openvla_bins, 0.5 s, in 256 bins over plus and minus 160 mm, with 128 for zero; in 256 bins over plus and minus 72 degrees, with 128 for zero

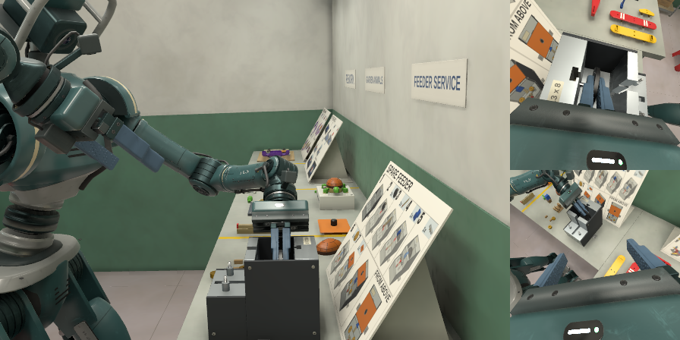R -168 -13 668, 60 56 57, 68 2 -74, 110. L 49 167 938, -2 77 -63, -100 3 7, 7. Base. Camera 1263, -4 -98 -18

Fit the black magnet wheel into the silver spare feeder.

128 128 128 128 128 128 255 128 128 128 128 128 128 51 128 128 128
